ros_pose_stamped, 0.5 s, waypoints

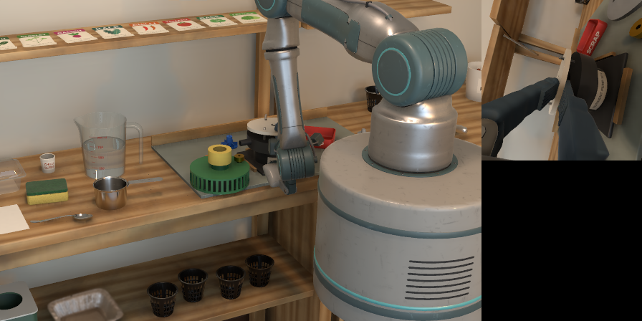R 588 123 108, 99 -7 -12, -12 1 -99, 7. Base. Camera -1252 515 867, 90 -14 -41, -15 -99 2
pose: {position: {x: 0.5876, y: 0.1234, z: 0.1076}, orientation: {x: -0.510, y: 0.549, z: -0.485, w: 0.451}}
gripper: {position: 0.0071}
base: {forward: 0.0000, left: 0.0000, turn_left: 0.000}

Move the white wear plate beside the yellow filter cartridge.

pose: {position: {x: 0.5900, y: 0.1248, z: 0.1133}, orientation: {x: -0.484, y: 0.519, z: -0.517, w: 0.478}}
gripper: {position: 0.0002}
base: {forward: 0.0001, left: 0.0001, turn_left: 0.000}
